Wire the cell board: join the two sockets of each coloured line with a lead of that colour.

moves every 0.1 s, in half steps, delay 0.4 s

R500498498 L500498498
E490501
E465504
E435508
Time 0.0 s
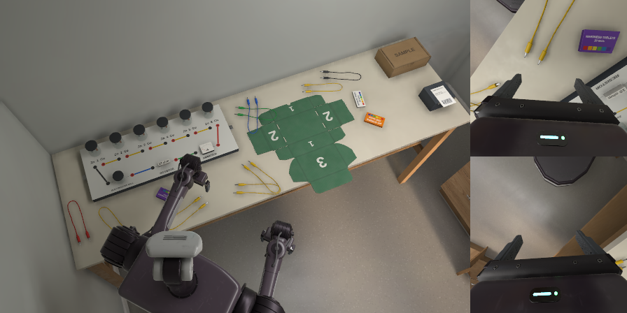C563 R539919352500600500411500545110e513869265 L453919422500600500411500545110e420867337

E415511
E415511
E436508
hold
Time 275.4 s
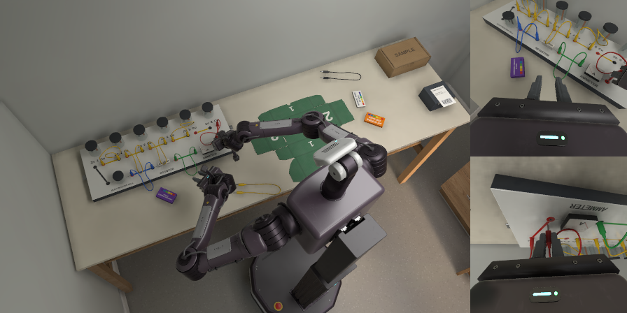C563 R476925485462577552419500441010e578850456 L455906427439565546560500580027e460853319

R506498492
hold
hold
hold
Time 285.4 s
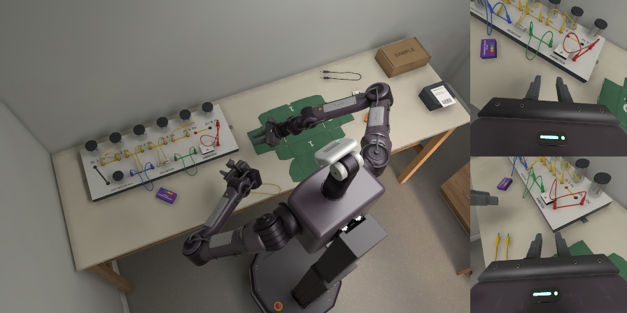C563 R518906471424564504505500600026e639827473 L485906436447566553565492575031e463862334

B474456539
B471451543
B470449546
B471450546
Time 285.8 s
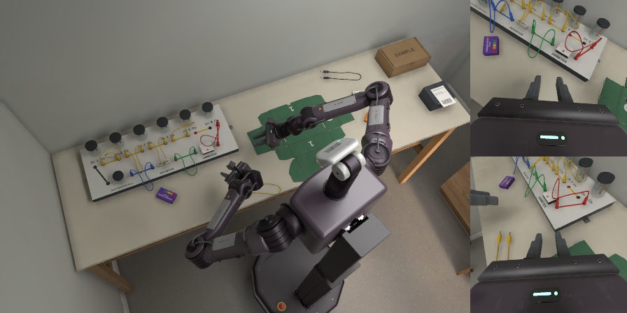C563 R520907469424565500500500600026e643827477 L488907431445567550562492578031e475862328

B474454542
B478460536
B483470527
B488482517
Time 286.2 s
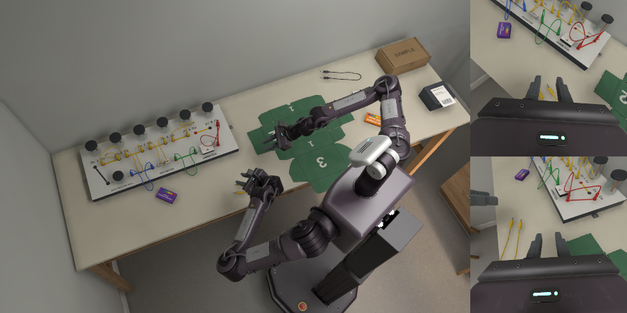C563 R532906462424564490487500599026e651827486 L506906421438566542551493586031e506862315

B495493507
hold
hold
hold
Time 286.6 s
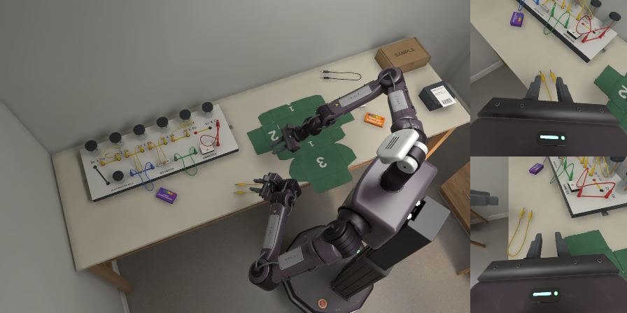C563 R540906459425564482477500597026e655827493 L518906415434566536542493591031e526862310

L507498499500502500500
hold
hold
hold
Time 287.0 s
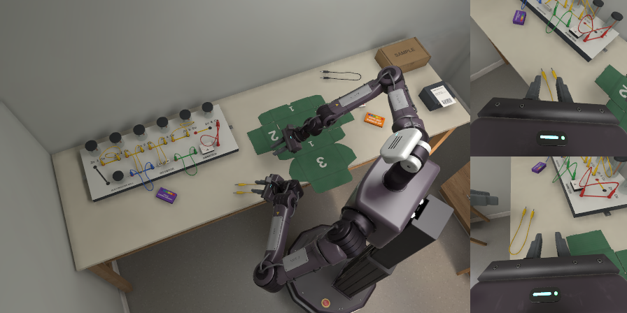C563 R539907457426565482476500597026e655827493 L517907414434567535541492591031e526862310

L499500498
hold
L502500499498498501500
L503504497495492507500
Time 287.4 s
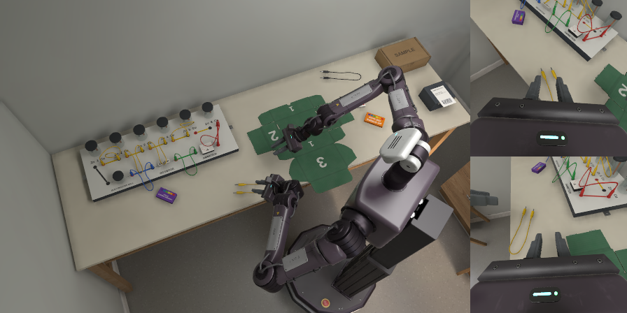C563 R540906458426564482476500597026e655827494 L518906414435567536542492590031e526862310

L503512497490484510500
L503526500492488509500
L504546502
L503560500500498500500
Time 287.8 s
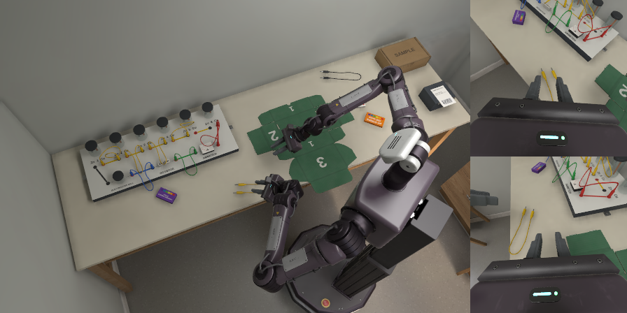C563 R540906458426564482476500597026e655827494 L518907414433566534541494591031e526862312

L503566497
L503558497500500500500
L502544496
L503526497
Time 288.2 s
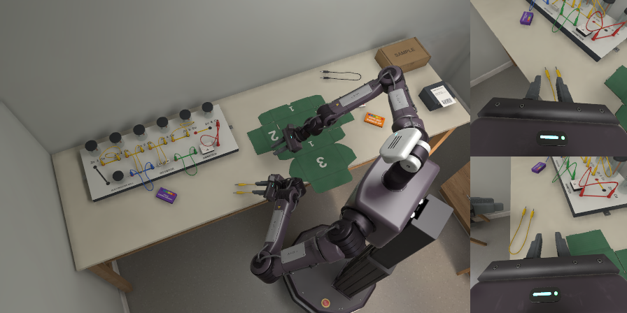C563 R540907458426564482476500597026e655827494 L518915414428564526534500594031e522860321

hold
L503502497
hold
hold
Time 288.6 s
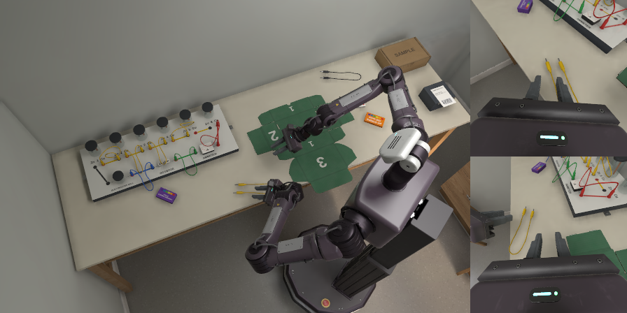C563 R540907458426564482476500597026e655827494 L519926414428564526534500594031e519856327

hold
L497500500
L488504502
L475514507
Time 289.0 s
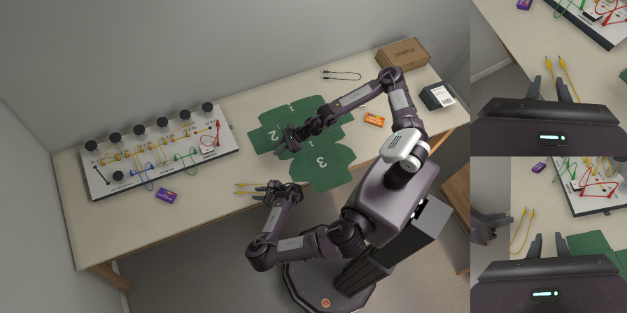C563 R540906458426564482476500597026e655827494 L519927414428564526534500594031e519857327

L463524512
L453530515
L450534518
L456530515
L463522512
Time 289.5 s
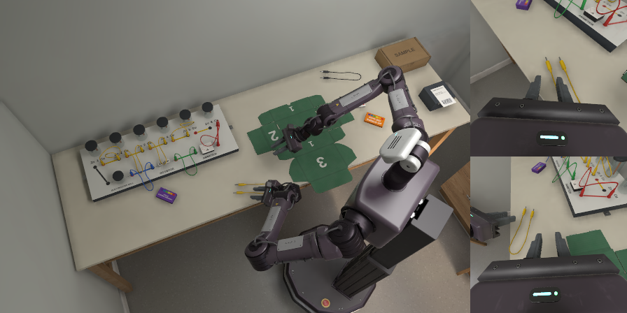C563 R540906458426564482476500597026e655827494 L515930415428564526534500594031e519855329

L478514505
L491504502
hold
hold
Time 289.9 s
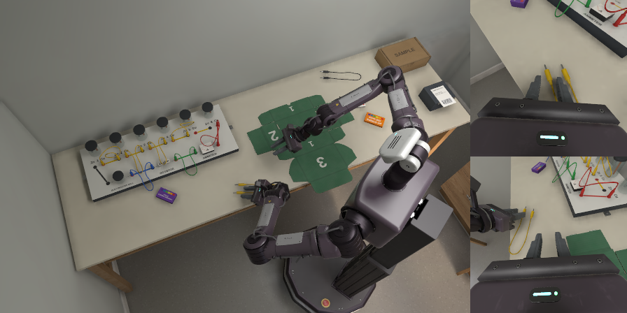C563 R540907458426564482476500597026e655827494 L504937419428564526534500594031e518853334

L502500499500500500469
hold
hold
hold
